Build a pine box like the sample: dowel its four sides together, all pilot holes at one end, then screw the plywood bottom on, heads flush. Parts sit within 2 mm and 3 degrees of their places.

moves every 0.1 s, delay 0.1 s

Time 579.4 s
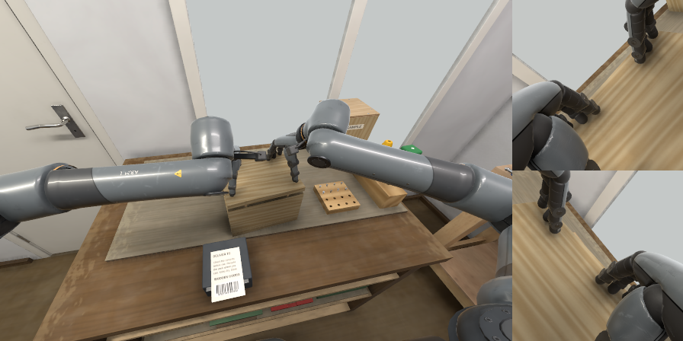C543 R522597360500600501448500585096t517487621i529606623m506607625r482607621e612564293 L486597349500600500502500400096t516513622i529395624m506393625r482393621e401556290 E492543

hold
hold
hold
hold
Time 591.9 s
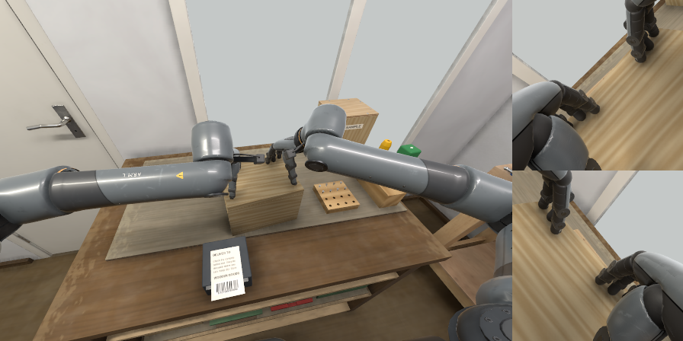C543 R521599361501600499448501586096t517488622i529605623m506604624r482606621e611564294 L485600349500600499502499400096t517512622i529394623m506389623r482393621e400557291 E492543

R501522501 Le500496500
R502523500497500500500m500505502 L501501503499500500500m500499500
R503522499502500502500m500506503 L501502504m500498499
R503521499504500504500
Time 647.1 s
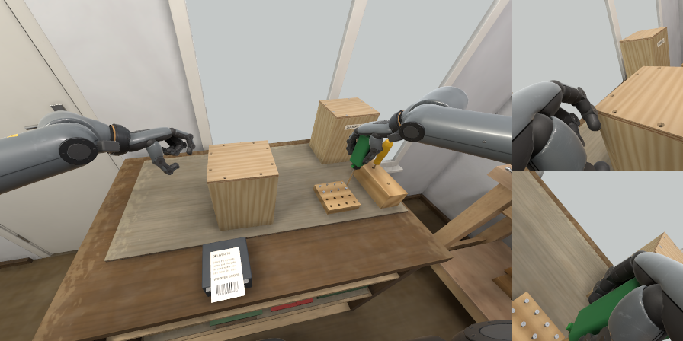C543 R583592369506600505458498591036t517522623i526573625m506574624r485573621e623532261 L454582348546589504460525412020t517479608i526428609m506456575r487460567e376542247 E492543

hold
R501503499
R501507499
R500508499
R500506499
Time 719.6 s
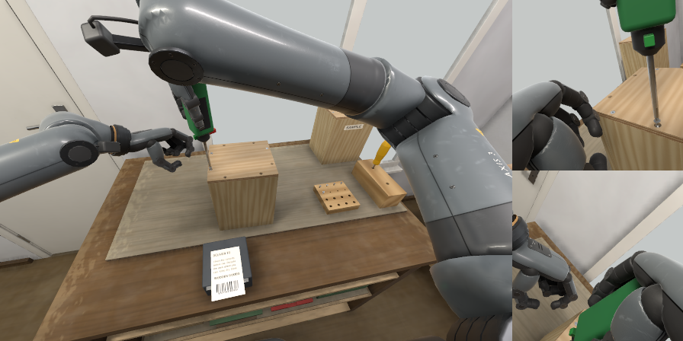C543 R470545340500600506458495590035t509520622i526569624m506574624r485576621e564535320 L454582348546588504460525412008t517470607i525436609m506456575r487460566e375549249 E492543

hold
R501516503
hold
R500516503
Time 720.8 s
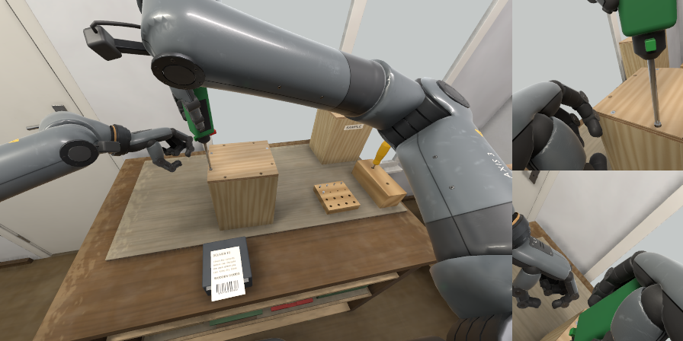C543 R470546340500600506457495590035t508520622i526569624m506574624r485576621e564536320 L454582348546588504460525412008t517470607i525436609m506456575r487460566e375549249 E492543

R501516503
R501516503
hold
R500517503
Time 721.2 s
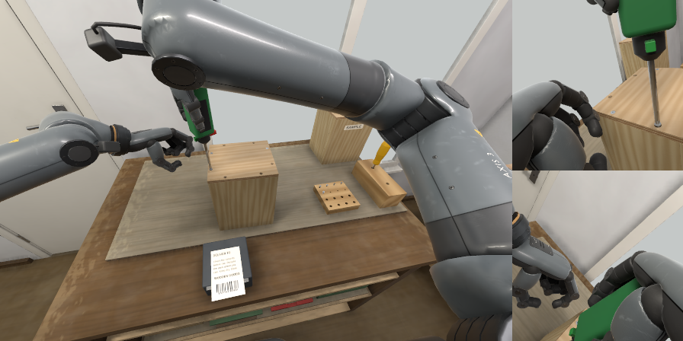C543 R470546340500600505457495590035t508520622i526569624m506574624r485576621e564536320 L454582348546588504460525412008t517470607i525436609m506456575r487460566e375549249 E492543

hold
hold
R501517504
hold
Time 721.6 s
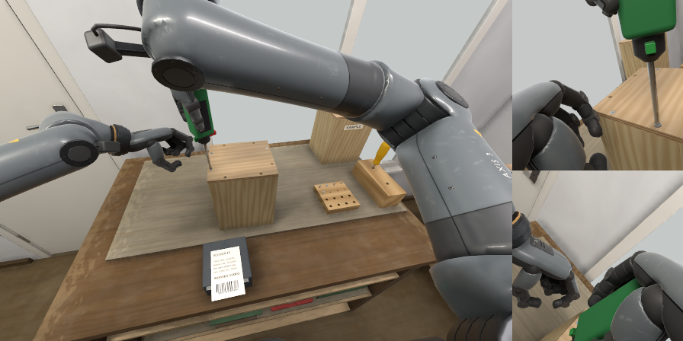C543 R469546340500600506457495590035t508520622i526569624m506574624r485576621e564536320 L454582348546588504460526412008t517470607i525436609m506456575r487460566e375549249 E492543

hold
hold
hold
hold
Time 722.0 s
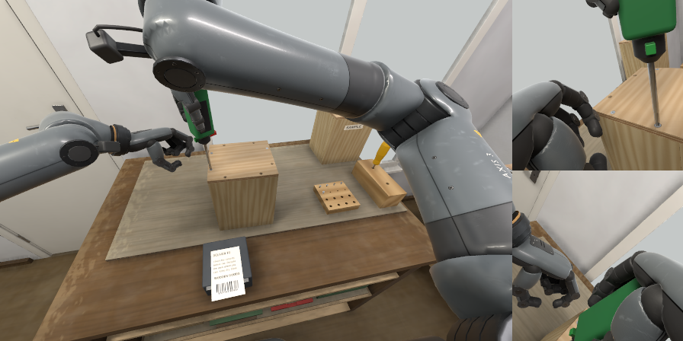C543 R470546340500600505457495590035t508520622i526569624m506574624r485576621e564536320 L454582348546588504460525412008t517470607i525436609m506456575r487460566e375549249 E492543

hold
hold
R501508502
R500500500
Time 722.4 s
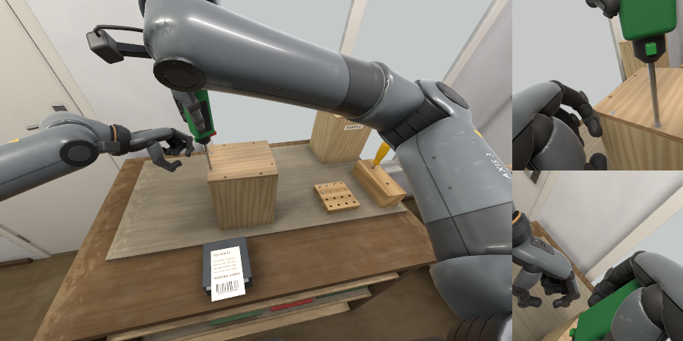C543 R470546340500600505457496590035t508520622i526569624m506574624r485576621e564536320 L454582348546588504460525412008t517470607i525436609m506456575r487460566e375549249 E492543

R500491500e499490498
R501482500
R506478499
R513481501
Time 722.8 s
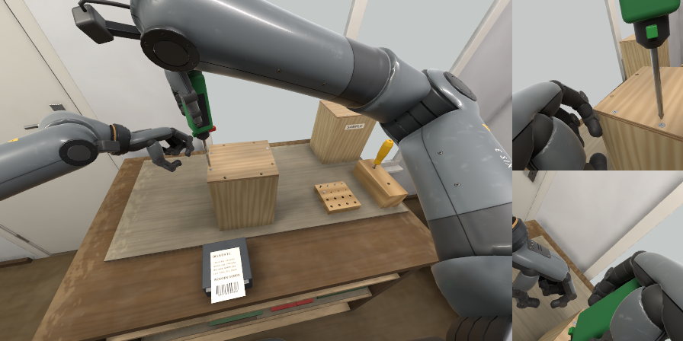C543 R470542339501600503458497591035t511520623i526570624m506574624r485575621e564533318 L454582348547588504460525412008t517470607i525436609m506456575r487460566e375549247 E492543

R526489506t510548479
R538495511
R546499513
R550499513
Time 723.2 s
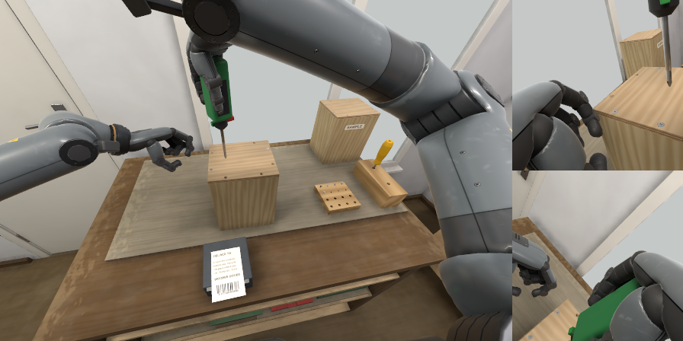C543 R483538342501600503459497591035t510520623i526570624m506574624r485575621e572533317 L455582348547588504460525412008t517470607i525436609m506456575r487460566e376549247 E492543

R551499512t509548480r501493499
R550499512
R549499513
R549499513e535505478
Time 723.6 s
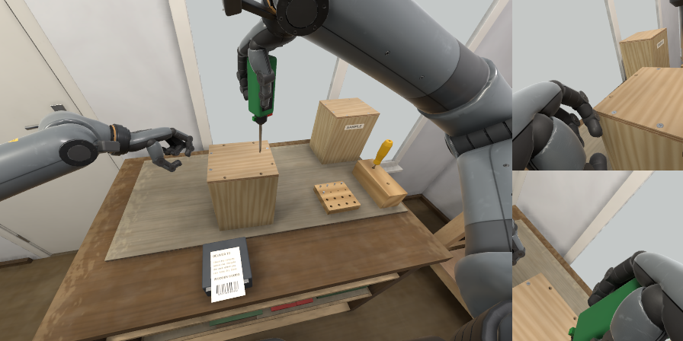C543 R504538348501600503459497591035t509520623i526570624m506574624r485575621e589538311 L454582348547588504460525412008t517470607i525436609m506456575r487460566e375549248 E492543

R550499514e535504475
R550498513e533504473
R550498513
R549499512
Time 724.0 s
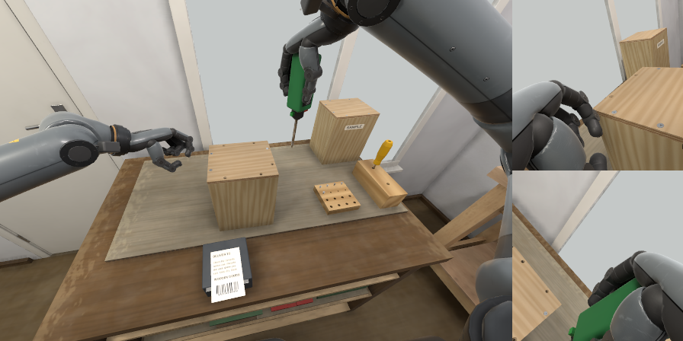C543 R526538354501600503458497591035t509520623i526570624m506574624r485575621e604541301 L454582348547588504460525412008t517470607i525436609m506456575r487460566e375549248 E492543

R547502512
R545506512
R538514510t509547480
R529523507
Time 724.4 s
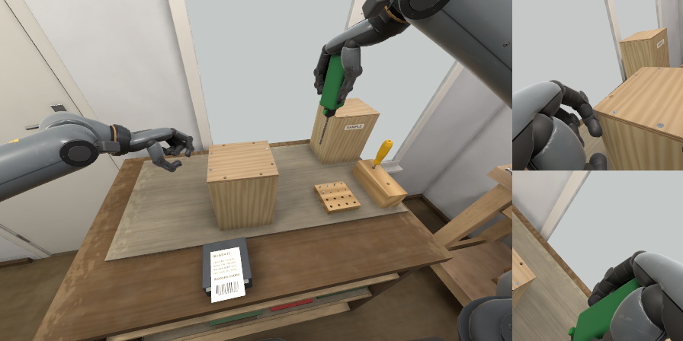C543 R546540359501600503459497591035t509520623i526570624m506574624r485575621e614542289 L454582348547588504460525412008t517470607i525436609m506456575r487460566e375549248 E492543

R521533505e516501471
R515541504e514498471
R512547503
R511549502
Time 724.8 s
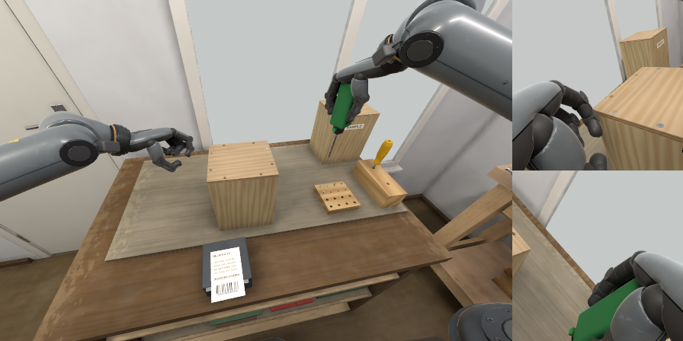C543 R554556362501600503458497591035t509520622i526569624m506574624r485575621e621542277 L454582348547588504460525412008t517470607i525436609m506456575r487460566e375549248 E492543

R511549502
R511549502
R511547503
R509543502
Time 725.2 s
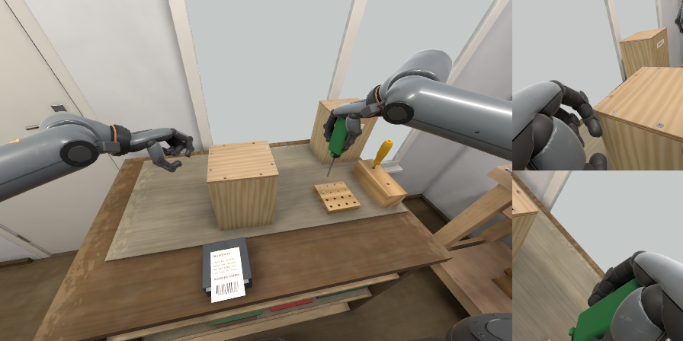C543 R559578363502600503458498591035t509520622i526569624m506574624r485575621e624541268 L454582348546588504460525412008t517470607i525436609m506456575r487460566e375549248 E492543

R505534501
R502525500
R501512500
R500503499t508547480m500485496
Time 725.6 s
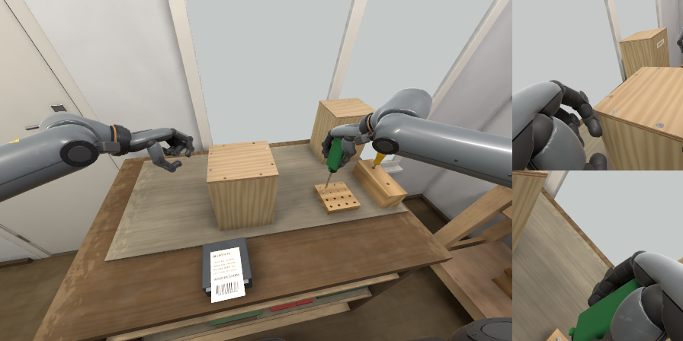C543 R561592364501600503458498591035t509520622i526569624m506574624r485575621e624543267 L454582348546588504460525412008t517470607i525436609m506456575r487460566e375549248 E492543

hold
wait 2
R500498500
R500500500
R500505500500500501500
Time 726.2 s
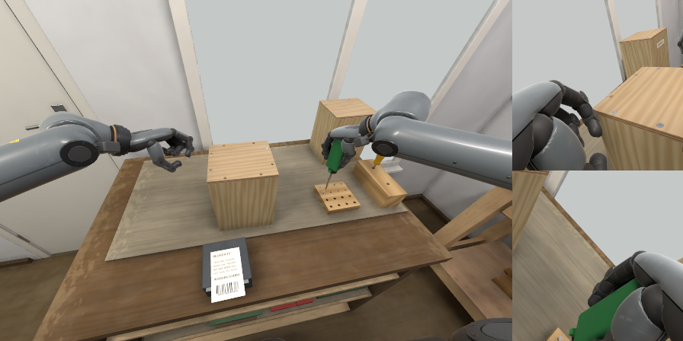C543 R561592364502600503458498591035t508520622i526569624m506574624r485576621e625543267 L454582348546588504460525412008t517470607i525436609m506456575r487460566e375549248 E492543

R500508500
R500507500
R500505500
R500505500
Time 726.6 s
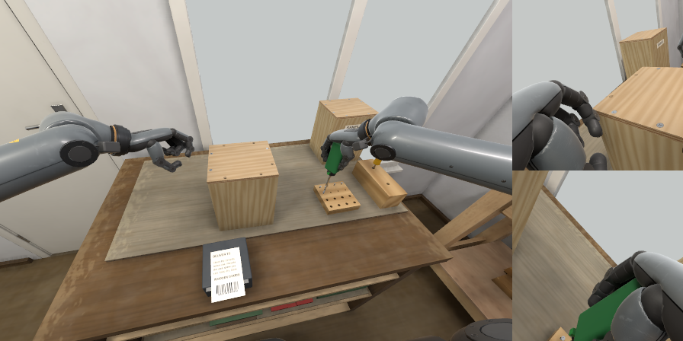C543 R561595364500600503458497591035t508520622i526569624m506574624r485576621e625545267 L454582348546588504460525412008t517470607i525436609m506456575r487460566e375549248 E492543

R500506499
R500507499
R500507500499500500500
hold
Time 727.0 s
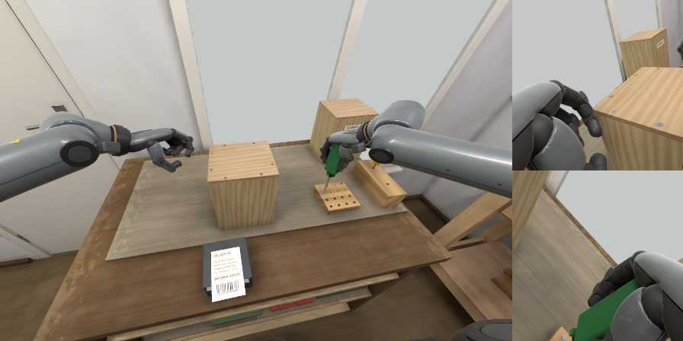C543 R561596364501600504458497591035t508520622i526569624m506574624r485576621e625546268 L454582348547588504460525412008t517470607i525436609m506456575r487460566e375549248 E492543

R501501500
R501493500 L500500501
R500482500
R500471500
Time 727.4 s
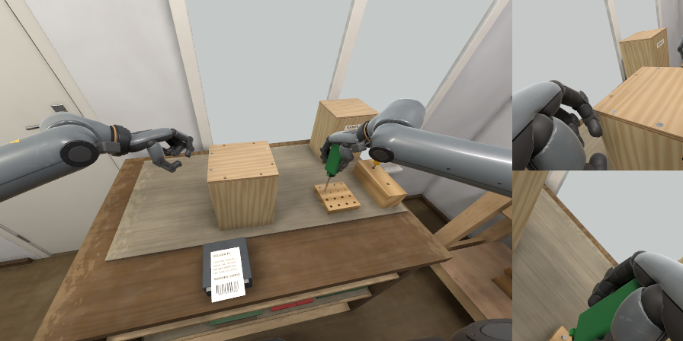C543 R561596364501600503458498591035t507520622i526569624m506574625r485576621e625545267 L454582348546588504460525412008t517470607i525436609m506456575r487460566e375549248 E492543

R499463499
R498454499
R496448500
R493446500
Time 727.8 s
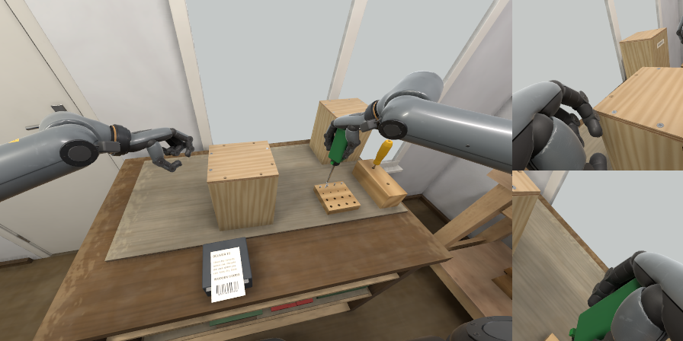C543 R561581364501600503458498591035t507520622i526569624m506574625r485576621e624541267 L454582348546588504460525412008t517470607i525436609m506456575r487460566e375549248 E492543

R490448500
R488448500
R487447500
R486447500
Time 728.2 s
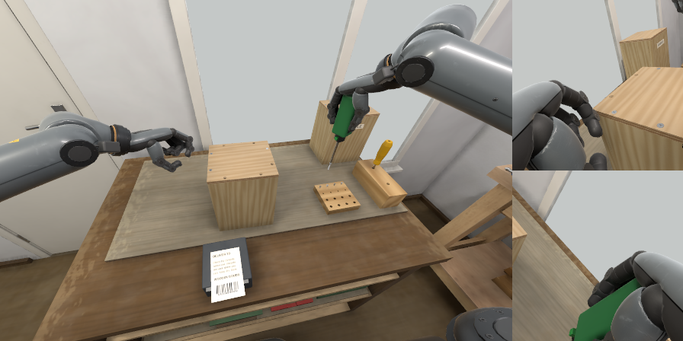C543 R557558364500600503458498591035t507520622i526569624m506574625r485576621e622543275 L454582348546588504460525412008t517470607i525436609m506456575r487460566e375549248 E492543

R484452500
R479458500
R472469500
R464479501
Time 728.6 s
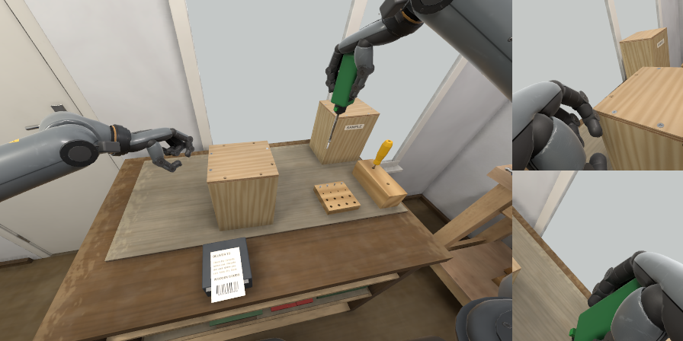C543 R550538364500600503459498591035t507520622i526569624m506574625r485576621e614542289 L454582348546589504460525412008t517470607i525436609m506456575r487460566e375549248 E492543

R457488501
R451495501
R447498501
R447499501e468493524
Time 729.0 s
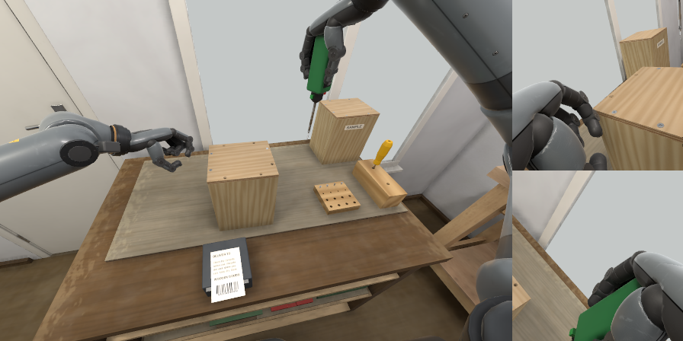C543 R533533364501600502459498591035t507520622i526569624m506574625r485576621e603541302 L454582348546589504460525412008t517470607i525436609m506456575r487460566e375549248 E492543

R447499501e466492522
R447499501e465493520
R447499501e463493518
R447499501e460492516
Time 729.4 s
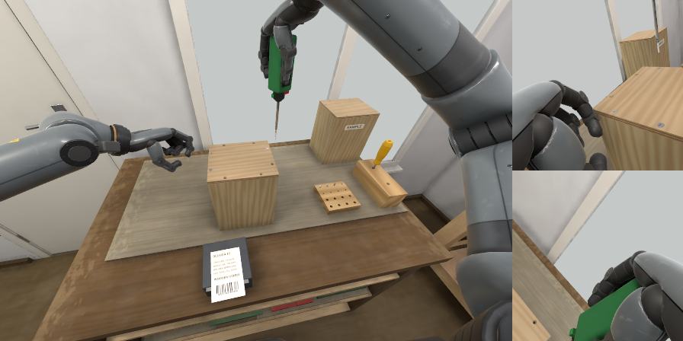C543 R510533365501600502459498591035t507520622i526569624m506574625r485576621e588537312 L454582348546589504460525412008t517470607i525436609m506456575r487460566e375549248 E492543

R448499501e460492513
R448499501e459491510
R453500500
R462502500
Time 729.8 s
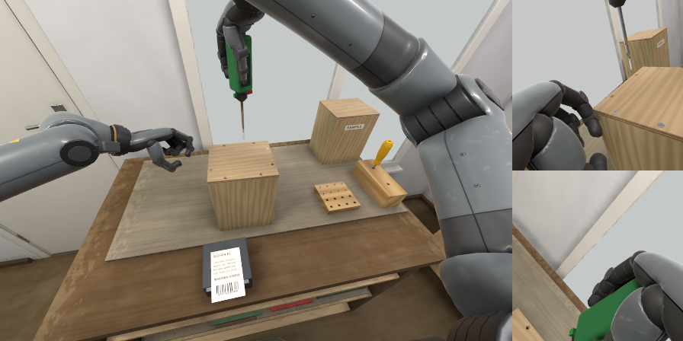C543 R487533366501600502459498591035t507520622i526569624m506574625r485576621e570534317 L454582348546588504460525412008t517470607i525436609m506456575r487460566e375549248 E492543

R475505500
R490509500t511547480m500484495r501492498
R499508500
R502504500
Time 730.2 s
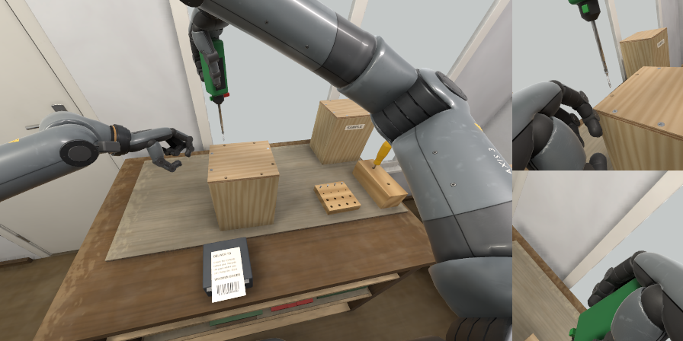C543 R475535366501600503459498591035t508520622i526569624m506574625r485576621e561533319 L455582348547588504460525412008t517470607i525436609m506456575r487460566e376549248 E492543

hold
hold
hold
hold
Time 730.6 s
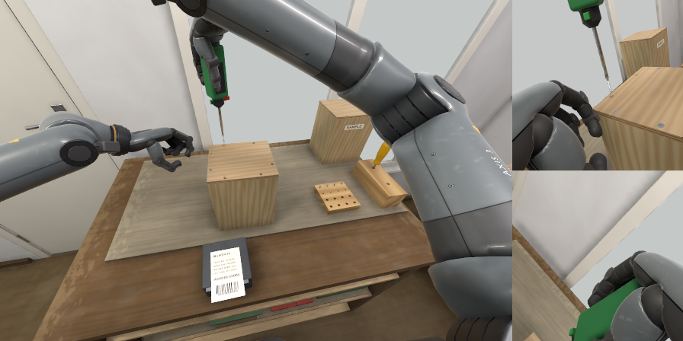C543 R475537366500600503459498591035t508520622i526569624m506574625r485576621e562534319 L454582348546588504460525412008t517470607i525436609m506456575r487460566e375549248 E492543

R500502500
R500505500
R500508500
R500508499
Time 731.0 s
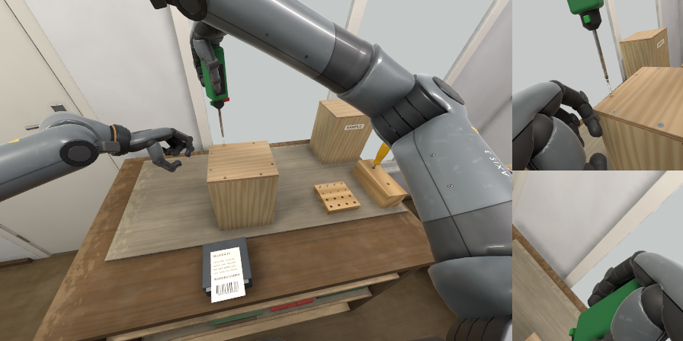C543 R475538367500600503459498591035t508520622i526569624m506574625r485576621e562535319 L454582348546588504460525412008t517470607i525436609m506456575r487460566e375549248 E492543

R500507499
R500506499
hold
hold
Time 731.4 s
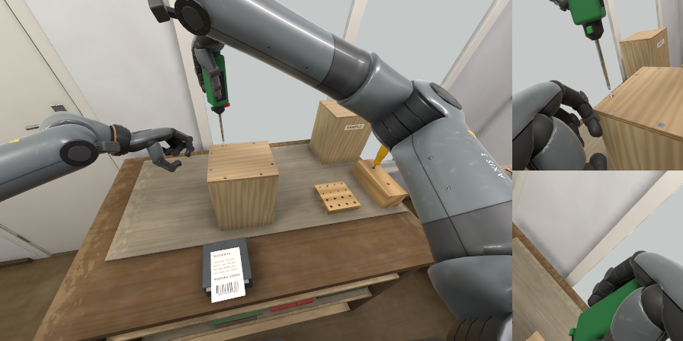C543 R475542367500600503459497591035t508520622i526569624m506574625r485576621e563537319 L454582348546588504460525412008t517470607i525436609m506456575r487460566e375549248 E492543

R500500500
hold
hold
R500501500
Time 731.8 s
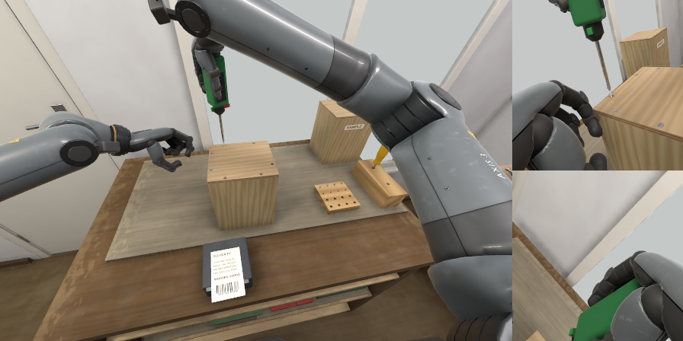C543 R475542367500600503459497591035t508520622i526569624m506574624r485576621e563537320 L454582348546588504460525412008t517470607i525436609m506456575r487460566e375549248 E492543

hold
R500504500
R500506500
R501508500
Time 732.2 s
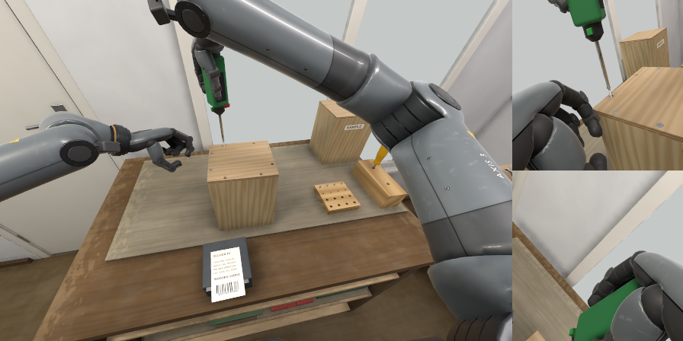C543 R475542367500600503459497591035t508520622i526569624m506574624r485576621e563537320 L454582348546588504460525412008t517470607i525436609m506456575r487460566e375549248 E492543

R501510501
R500511502
R500512502
R500514502
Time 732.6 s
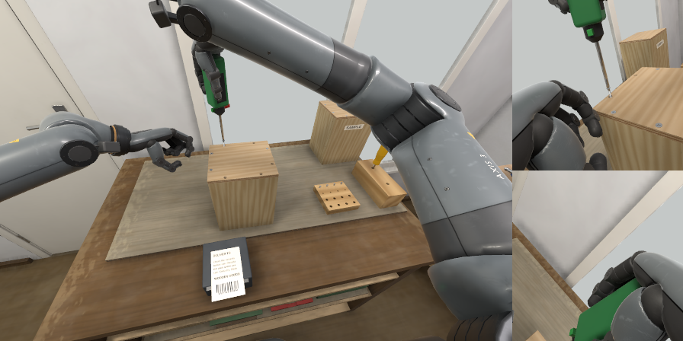C543 R475542367500600504458496591035t508520622i526569624m506574624r485576621e563538320 L454582348546588504460525412008t517470607i525436609m506456575r487460566e375549248 E492543

R500515503
R500515503t514548480m500485495r501493499
R500515503
R500515504
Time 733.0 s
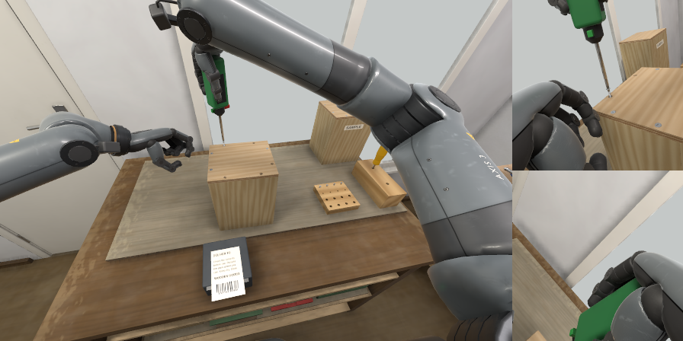C543 R475542367500600505458496591035t508520622i526569624m506574624r485576621e563538321 L454582348546588504460526412008t517470607i525436609m506456575r487460566e375549249 E492543

hold
hold
R500514503
hold
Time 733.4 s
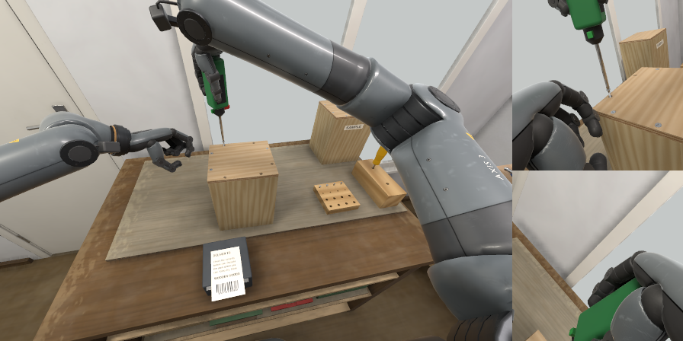C543 R475543367500600505458496591035t509520622i526569624m506574624r485576621e563538321 L454582348546588504460525412008t517470607i525436609m506456575r487460566e375549249 E492543

hold
hold
hold
hold
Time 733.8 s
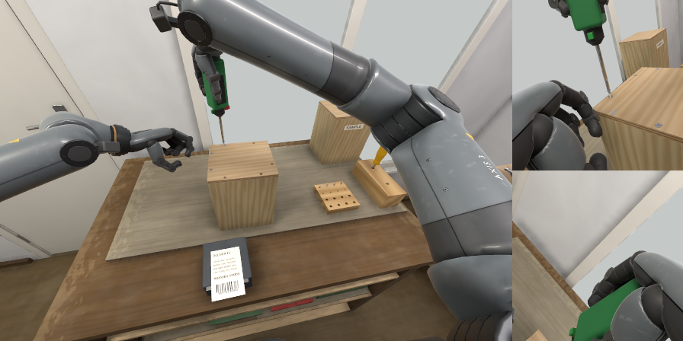C543 R475543367500600505458496591035t509520622i526569624m506574624r485576621e563538321 L454582348546588504460525412008t517470607i525436609m506456575r487460566e375549249 E492543

hold
hold
hold
hold
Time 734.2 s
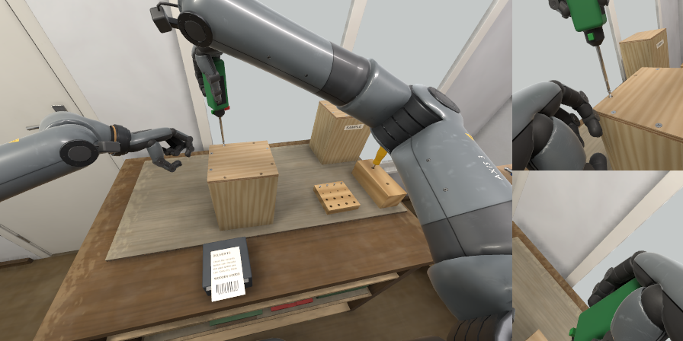C543 R475543367500600504458496591035t509520622i526569624m506574624r485576621e563538320 L454582348546588504460525412008t517470607i525436609m506456575r487460566e375549248 E492543

R500513502
R500515502
hold
R500515503
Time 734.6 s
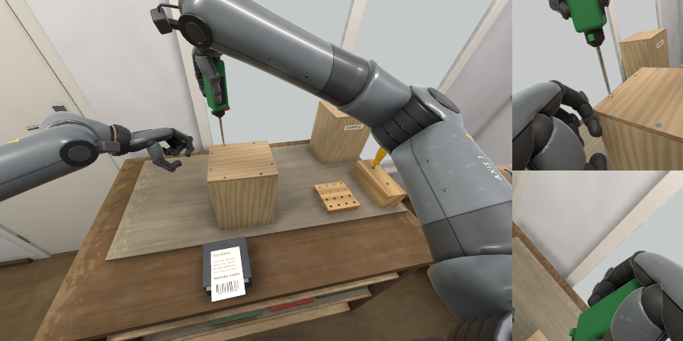C543 R475544367500600505458496591035t508520622i526569624m506574624r485576621e564539321 L454582348546588504460525412008t517470607i525436609m506456575r487460566e375549249 E492543

hold
R500515504
hold
R500515503
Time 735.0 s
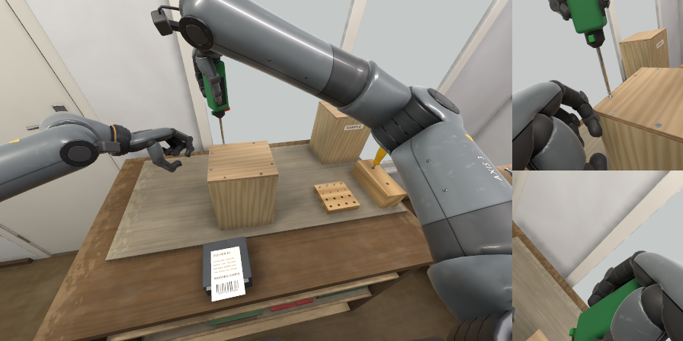C543 R475544367500600505458496591035t508520622i526569624m506574624r485576621e564539321 L454582348546588504460525412008t517470607i525436609m506456575r487460566e375549249 E492543

R500515503
hold
R500515503
hold
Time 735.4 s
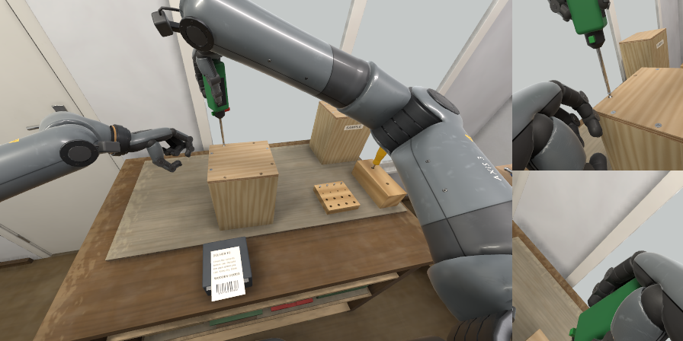C543 R475544367500600505458496590035t508520622i526569624m506574624r485576621e564539321 L454582348546588504460525412008t517470607i525436609m506456575r487460566e375549249 E492543

R500515503
hold
R500515504
hold
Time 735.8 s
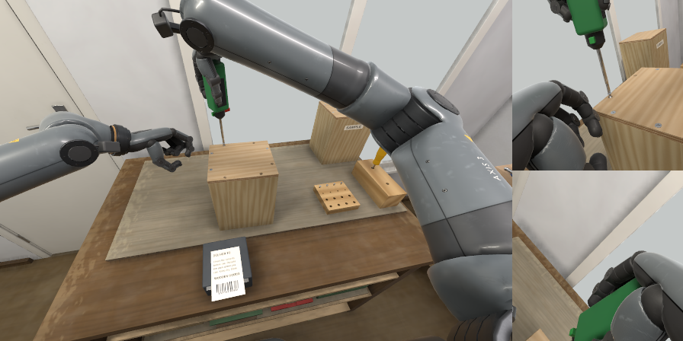C543 R475545367500600505458496590035t508520622i526569624m506574624r485576621e564539321 L454582348546588504460525412008t517470607i525436609m506456575r487460566e375549249 E492543

R500515503
R500515503
hold
R500516503
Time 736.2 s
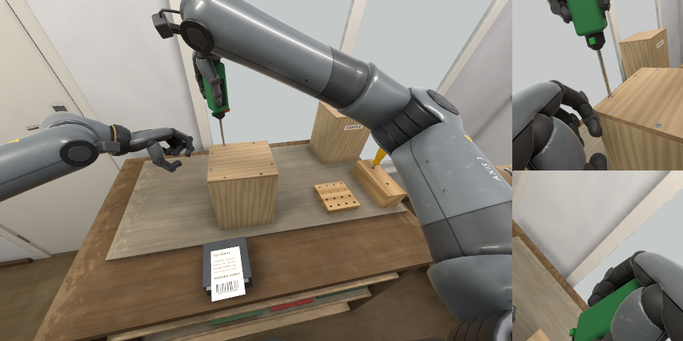C543 R475545367500600505457496590035t508520622i526569624m506574624r485576621e564539321 L454582348546588504460526412008t517470607i525436609m506456575r487460566e375549249 E492543

hold
hold
R501516504
hold
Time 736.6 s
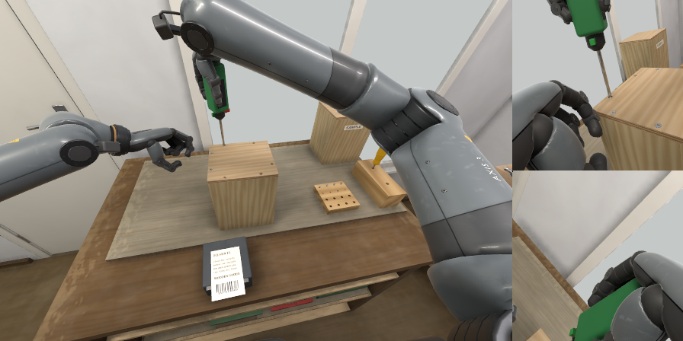C543 R475545367500600505457496590035t508520622i526569624m506574624r485576621e564540321 L454582348546588504460526412008t517470607i525436609m506456575r487460566e375549249 E492543

hold
R500516504
hold
R500516504
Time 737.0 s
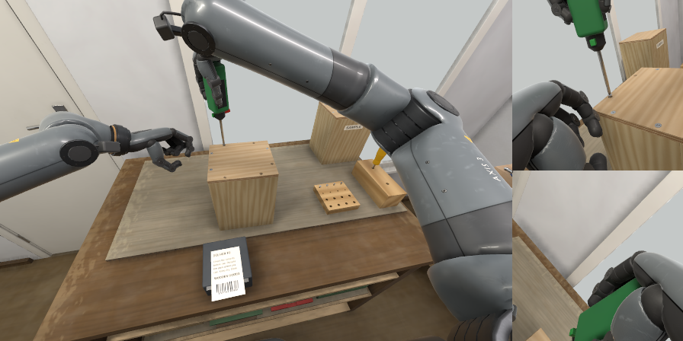C543 R475545367500600505457496590035t508520622i526569624m506574624r485576621e564540321 L454582348546588504460526412008t517470607i525436609m506456575r487460566e375549249 E492543

hold
R500516504
hold
R501516504
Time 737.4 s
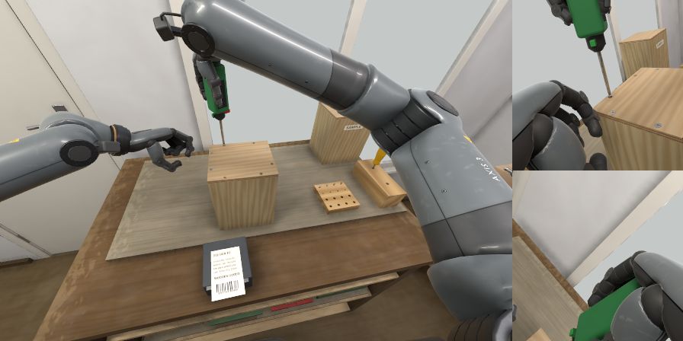C543 R475546367500600505457496590035t508520622i526569624m506574624r485576621e564540321 L454582348546588504460526412008t517470607i525436609m506456575r487460566e375549249 E492543

R501517504
hold
R500517504
R500517504
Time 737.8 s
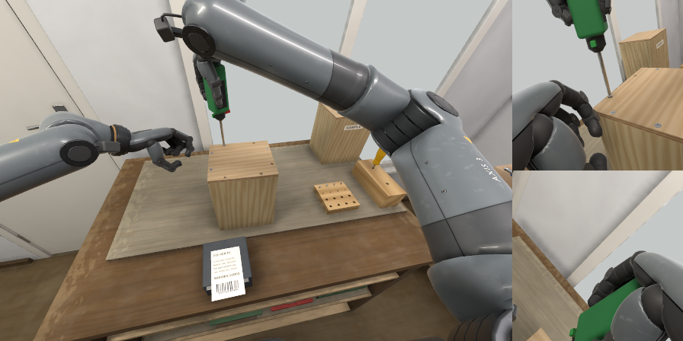C543 R475546367500600505457496590035t508520622i526569624m506574624r485576621e564540321 L454582348546588504460526412008t517470607i525436609m506456575r487460566e375549249 E492543

hold
hold
hold
hold
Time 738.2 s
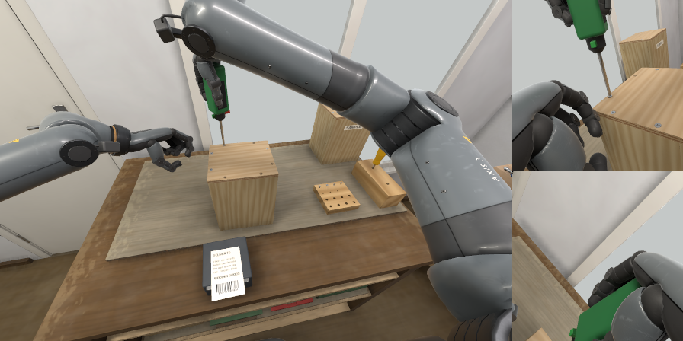C543 R475546367500600505457496590035t507520622i526569624m506574624r485576621e564540321 L454582348546588504460526412008t517470607i525436609m506456575r487460566e375549249 E492543

hold
hold
hold
hold
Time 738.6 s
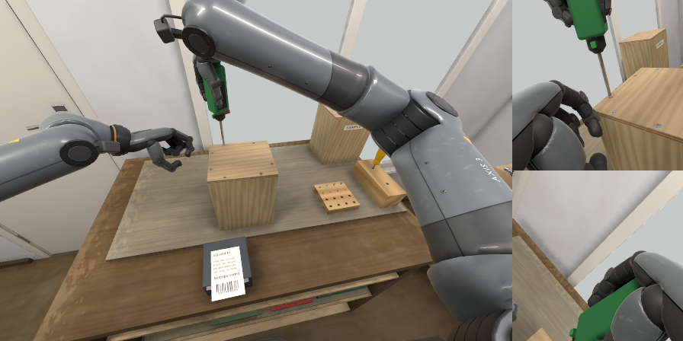C543 R475546367500600505457496590035t507520622i526569624m506574624r485576621e564540321 L454582348546588504460526412008t517470607i525436609m506456575r487460566e375549249 E492543

hold
hold
hold
hold
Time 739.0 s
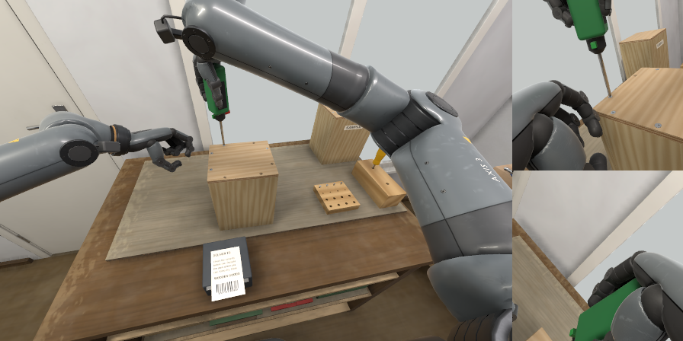C543 R475546367500600505457496590035t507520622i526569624m506574624r485576621e564540321 L454582348546588504460526412008t517470607i525436609m506456575r487460566e375549249 E492543

hold
hold
hold
hold
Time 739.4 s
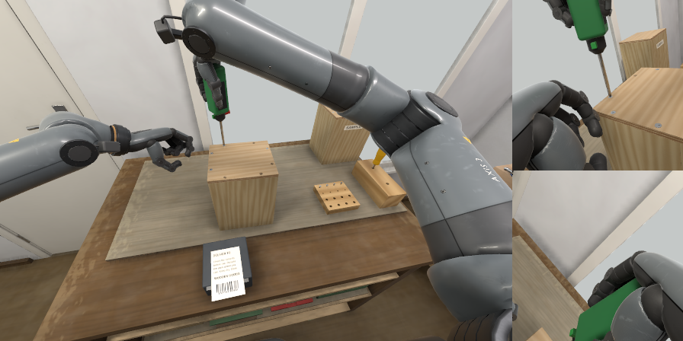C543 R475546367500600505457496590035t507520622i526569624m506574624r485576621e564540321 L454582348546588504460526412008t517470607i525436609m506456575r487460566e375549249 E492543

hold
hold
hold
hold
